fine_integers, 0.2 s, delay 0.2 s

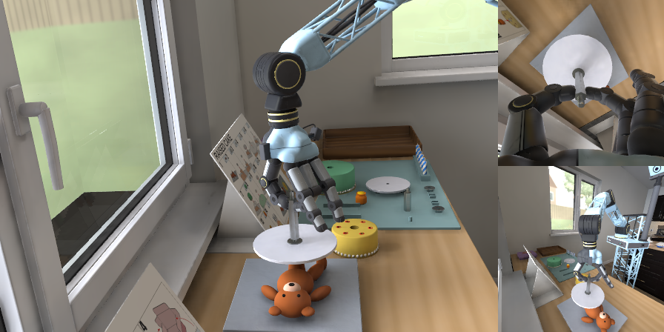R 697 556 971, -6 3 -100, -94 33 6, 11, tips 0 -20 157, 30 95 176, 0 15 160, -30 104 173. Camera 235 1447 1398, 51 -81 -31, -86 -51 -9
69703,55590,97089,18015,-25332,-863,1149,0,-1974,15734,3034,9473,17629,0,1505,15963,-3034,10371,17299

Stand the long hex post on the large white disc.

69785,55663,97055,7757,-30293,-1094,0,0,-1426,15429,3034,9511,17634,0,557,15446,-3034,10880,16964
